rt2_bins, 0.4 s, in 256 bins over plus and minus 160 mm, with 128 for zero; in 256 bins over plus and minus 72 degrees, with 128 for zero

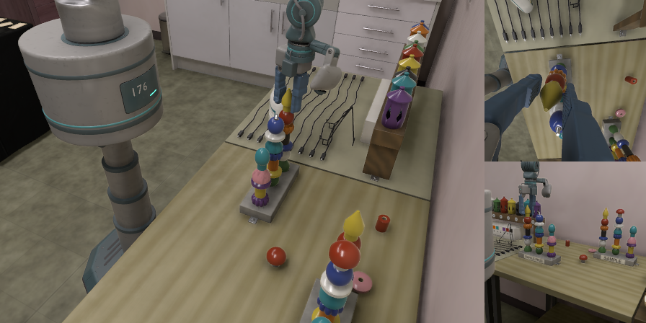R 569 116 248, 0 0 -100, 94 -35 0, 41. Base. Camera 829 -688 731, -36 69 -62, 89 46 0

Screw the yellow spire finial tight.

0 126 141 128 128 128 212 140 128 128 128
